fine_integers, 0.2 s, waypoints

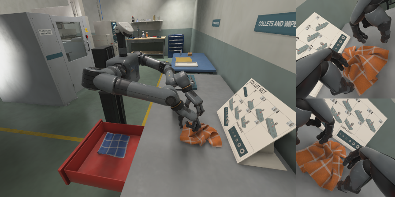R 537 -415 948, -1 1 -100, 100 -7 -1, 46, tips 17 15 124, 26 77 125, 6 78 124, -13 41 66. L 568 -280 949, 1 0 -100, -83 56 0, 46, tips 17 -16 124, 26 -78 125, 6 -78 124, -13 -40 67. Base. Camera 478 -995 1430, -22 85 -48, 97 22 -5
53679,-41495,94801,-22876,-21306,9,4581,1689,1542,12368,2632,7744,12476,560,7801,12446,-1314,4054,6644,56839,-27982,94855,-14691,27689,-8,4592,1657,-1570,12355,2638,-7802,12465,560,-7823,12447,-1308,-4012,6720,0,0,0

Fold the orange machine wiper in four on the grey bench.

53654,-41518,94779,-22887,-21304,10,4599,1698,1599,12368,2642,7750,12475,560,7737,12447,-1337,4125,6573,56853,-27987,94849,-14690,27671,6,4597,1664,-1559,12354,2636,-7887,12465,560,-7831,12444,-1310,-4014,6745,0,0,-12
